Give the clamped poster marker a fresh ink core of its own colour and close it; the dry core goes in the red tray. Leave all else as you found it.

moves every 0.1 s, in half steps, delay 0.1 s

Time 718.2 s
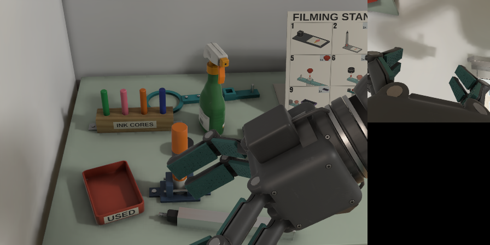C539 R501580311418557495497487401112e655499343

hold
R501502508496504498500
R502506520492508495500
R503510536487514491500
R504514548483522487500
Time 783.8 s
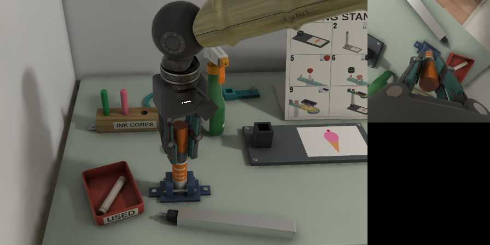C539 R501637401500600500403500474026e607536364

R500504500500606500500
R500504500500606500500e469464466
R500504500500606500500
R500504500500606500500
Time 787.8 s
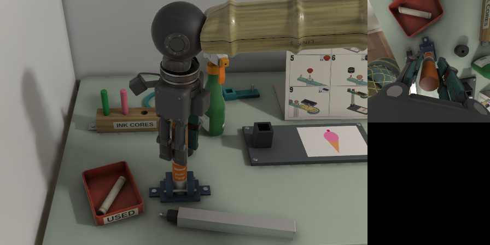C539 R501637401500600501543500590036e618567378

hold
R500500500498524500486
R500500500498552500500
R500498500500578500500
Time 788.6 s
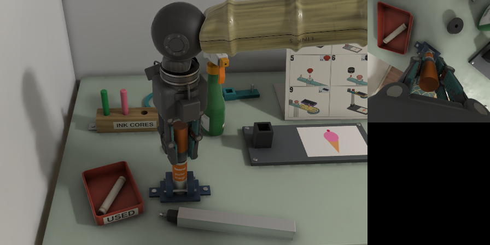C539 R501637401500600500596500528026e618563377

R500498500498606502500
R500498500498606502500
R500498500500606500500
R500498500500606500500
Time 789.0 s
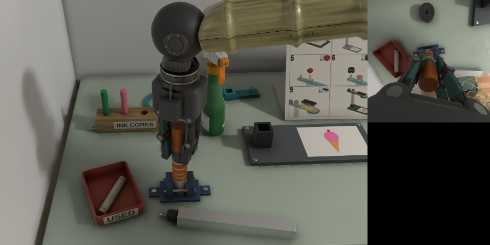C539 R501637401500600500587500452026e616558376

R500498500500606502500
R500498500500606502500
R500498500500606500500
R500500500500606500500
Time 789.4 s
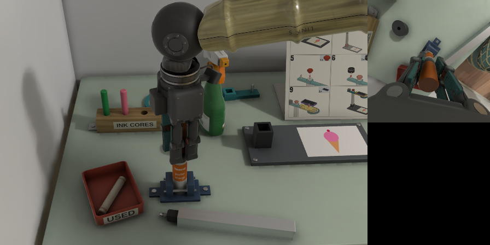C539 R501637401500600500527500404026e615553374

R500500500500606502500e489466485
R500500500500606500500
R500500500500606500500
R500500500500606500500
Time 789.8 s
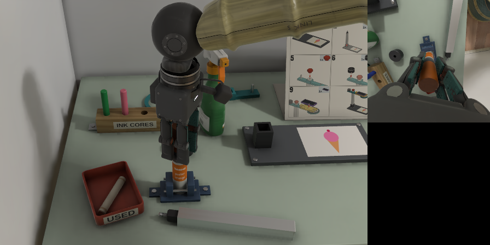C539 R501637401500600500442500419026e612545370

R500500500500606500500
R500500500498604502500
R500500500500604502500e480464478
R500500500500606500500
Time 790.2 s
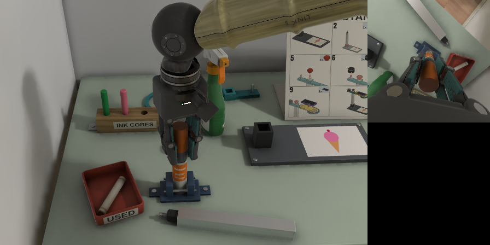C539 R501638401500600500401500484026e608538365

R500500500500606500500
R500500500500606500500
R500500500500606500500e471464468
R500500500500606500500
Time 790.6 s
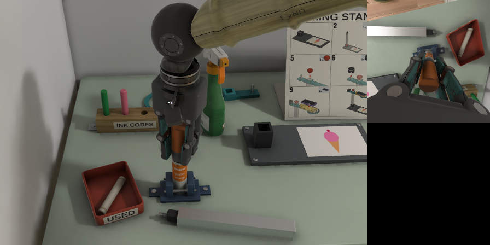C539 R501638401500600500414500551026e604533361

R500500500500602500500
R500500500500586500500
R500500500500560500510
R500500500500512500500
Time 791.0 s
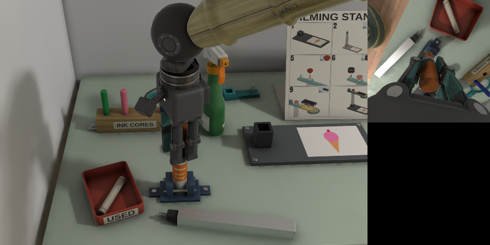C539 R501638401500600500466500594026e598526355

R500500500500464500500
R502500502500424500500e522518522
R500500500502402500500
R498498498502396500500
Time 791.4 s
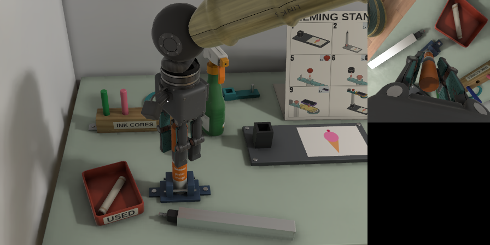C539 R501638401500600500429500571036e601529358

R500500498500394500500
R500500500500394500500
R500500500500394500500
R500498500500394500500
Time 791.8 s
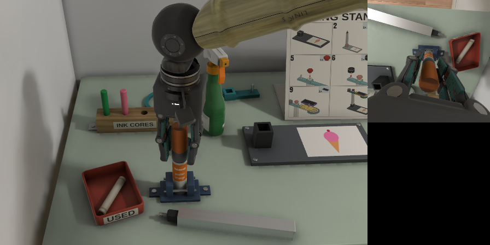C539 R501638401500600500400500509036e606535363

R500500500500396500500
R500500500502394500500e515528517
R500500498502394500500
R498500498502394500500
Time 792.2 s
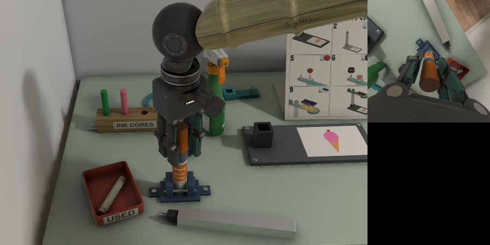C539 R501637401500600500423500436036e611542368

R500500500500394498500
R500500500500394498500
R500500498500394500500
R500500500500394500500
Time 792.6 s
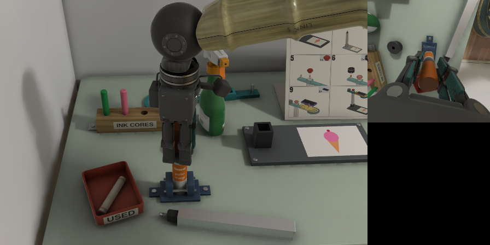C539 R501637401500600500492500400036e613549372

R500500500502394500500
R498500500502396500500
R500500498500396498500
R500500500500394498500
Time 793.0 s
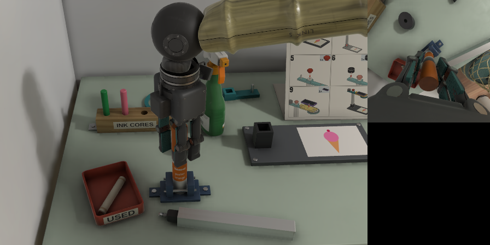C539 R501637401500600500565500424036e616555374

R500500500500392500500
R500500500502394500500
R500500500502396500500
R500500498500394500500
